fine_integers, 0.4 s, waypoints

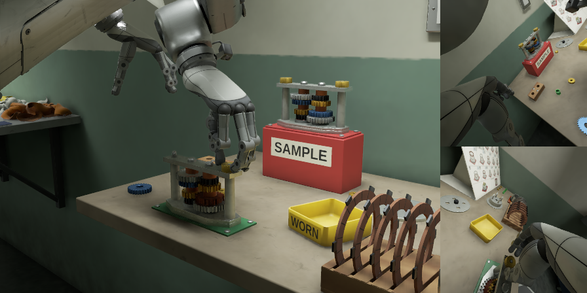R 538 113 111, 0 0 -100, 22 -98 0, 32, tips 15 26 134, 25 75 136, 7 75 135, -11 43 71. L 501 480 189, 0 0 -100, -100 0 0, 104, tips 9 10 133, 25 -112 135, 6 -113 135, -11 -113 131. Camera 236 -559 303, 38 90 -23, 92 -39 -1
53837,11296,11137,-31218,-3470,47,3198,1461,2642,13402,2537,7457,13563,660,7464,13516,-1069,4346,7101,50073,47985,18902,22190,-22189,-7,10370,877,990,13309,2490,-11247,13484,646,-11256,13531,-1139,-11325,13129

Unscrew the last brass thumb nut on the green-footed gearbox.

53856,11335,10938,-31206,-3470,45,2444,1561,3143,13402,2537,6857,13563,660,6964,13516,-1072,4379,7062,50025,47983,18920,22198,-22203,-5,10370,877,990,13309,2490,-11247,13484,646,-11256,13531,-1139,-11325,13128
